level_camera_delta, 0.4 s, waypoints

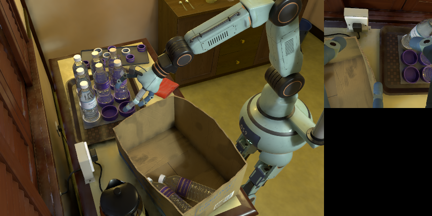R -114 753 752, -69 71 -14, 4 23 97, 106, tips 0 -61 147, 53 31 147, -53 31 147. Base. Camera 1021, 0 73 69, 100 0 0

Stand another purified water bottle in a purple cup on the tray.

R600539399494509458499t500499500i501500500m500501500
